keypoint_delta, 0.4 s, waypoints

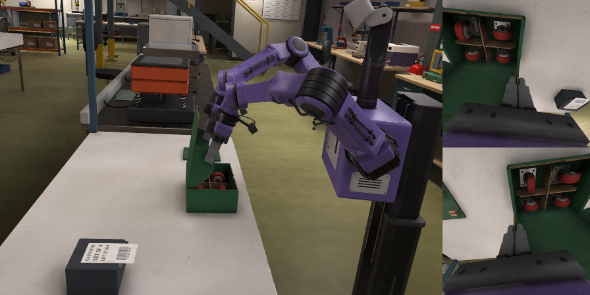R -23 439 1350, -32 95 -4, 17 1 -99, 6. L -5 440 1136, -32 95 -1, 0 -1 -100, 6. Base. Camera 626, 2 33 94, 100 -7 0

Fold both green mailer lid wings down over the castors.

R575555496425456495418454505 L575554518424456492420455479 B500500500
